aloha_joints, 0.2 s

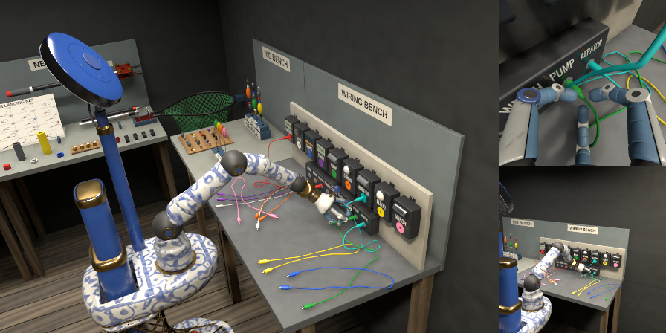R joints 8 49 14 85 -94 43 -124, 744 -138 864, 59 -57 -57, -81 -41 -41, 21, tips 0 -18 133, 16 9 133, -16 10 133. Torso joints 439. Base. Camera -45 -1334 1930, 28 83 -49, 92 -37 -10
[0.147, 0.847, 0.241, 1.477, -1.642, 0.743, -2.165, 0.15, 0.000, -0.018, 0.133, 0.016, 0.009, 0.133, -0.016, 0.010, 0.133, 0.439, 0.000, 0.000, 0.000]

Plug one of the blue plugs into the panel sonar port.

[0.142, 0.826, 0.242, 1.503, -1.640, 0.748, -2.157, 0.14, 0.000, -0.018, 0.133, 0.016, 0.009, 0.133, -0.016, 0.010, 0.133, 0.440, 0.000, 0.000, 0.000]
